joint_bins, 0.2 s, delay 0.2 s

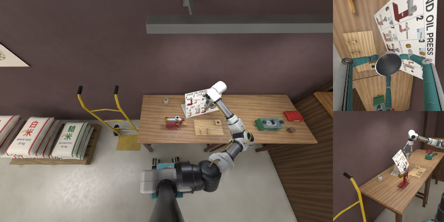R joints 55 58 -43 105 62 -106 71, 596 -440 279, 18 -15 -97, 77 -60 23, 71, tips 0 -41 199, 37 22 199, -37 21 199. Torso joints 458. Base. Camera 45 -14 1166, 48 -1 -87, -4 -100 -1

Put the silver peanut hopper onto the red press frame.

141 123 111 147 135 130 128 82 128 128 128 128 128 128 128 128 128 128 128 128 128
